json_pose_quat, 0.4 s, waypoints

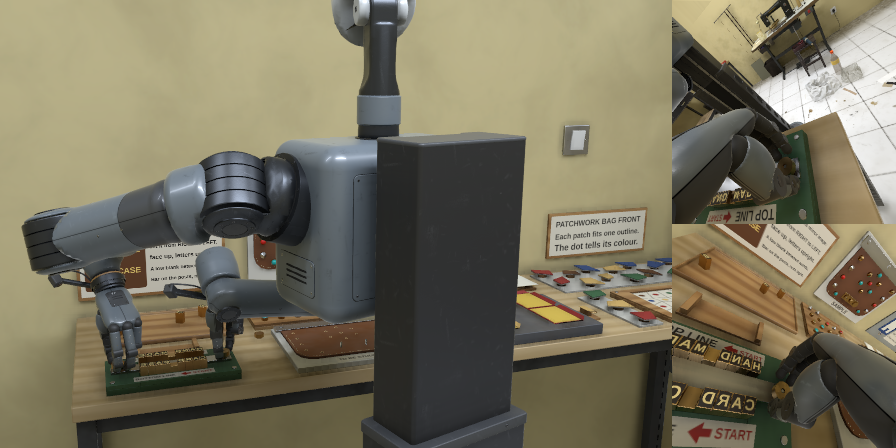R 447 85 43, 3 -1 -100, 82 -57 3, 28, tips 17 24 124, 25 68 125, 6 68 125, -13 42 59. L 496 279 42, -2 0 -100, 100 9 -2, 30, tips 16 -23 123, 26 -69 125, 6 -70 125, -13 -41 62. Base. Camera -795 635 578, 82 -54 -21, -55 -83 0
{"right": {"position": [0.447, 0.085, 0.043], "rotation": [0.009, 0.887, 0.462, 0.011], "gripper": 0.028, "thumb": [0.017, 0.024, 0.124], "index": [0.025, 0.068, 0.125], "middle": [0.006, 0.068, 0.125], "ring": [-0.013, 0.042, 0.059]}, "left": {"position": [0.496, 0.279, 0.042], "rotation": [0.006, -0.675, -0.738, 0.005], "gripper": 0.030, "thumb": [0.016, -0.023, 0.123], "index": [0.026, -0.069, 0.125], "middle": [0.006, -0.070, 0.125], "ring": [-0.013, -0.041, 0.062]}, "base": [0.000, 0.000, 0.000]}

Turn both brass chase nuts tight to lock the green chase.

{"right": {"position": [0.443, 0.085, 0.047], "rotation": [0.007, 0.685, 0.728, 0.014], "gripper": 0.027, "thumb": [0.017, 0.025, 0.124], "ring": [-0.013, 0.040, 0.066]}, "left": {"position": [0.497, 0.279, 0.047], "rotation": [0.002, -0.396, -0.918, 0.010], "gripper": 0.028, "thumb": [0.017, -0.025, 0.123], "index": [0.025, -0.069, 0.125], "middle": [0.006, -0.069, 0.124], "ring": [-0.013, -0.041, 0.067]}, "base": [0.000, 0.000, -0.001]}
